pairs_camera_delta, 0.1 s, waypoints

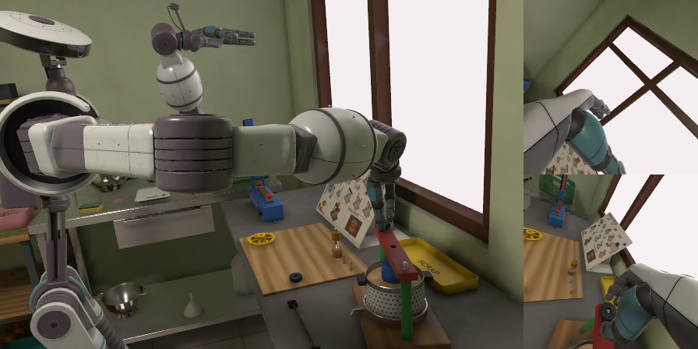R 308 113 1054, 12 96 25, 40 -28 87, 43, tips 21 26 153, 34 90 155, 9 90 154. L -64 -450 1359, 93 16 -33, -36 25 -90, 119, tips 21 14 152, 30 -130 154, 6 -130 154. Base. Camera 631, -11 -96 -26

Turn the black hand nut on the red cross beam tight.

R: position x=+0 y=+3 z=+1 rotation rx=-4.1 ry=-33.8 rz=-8.7 grip=+1 thumb thumb_x=+0 thumb_y=-1 thumb_z=+0 index index_x=+0 index_y=+1 index_z=-1 | L: position x=+0 y=+1 z=+0 thumb thumb_x=+0 thumb_y=+0 thumb_z=+0 index index_x=+0 index_y=+0 index_z=+0 middle middle_x=+0 middle_y=+0 middle_z=+0 | base forward=-1 left=+0 turn_left=+0.0
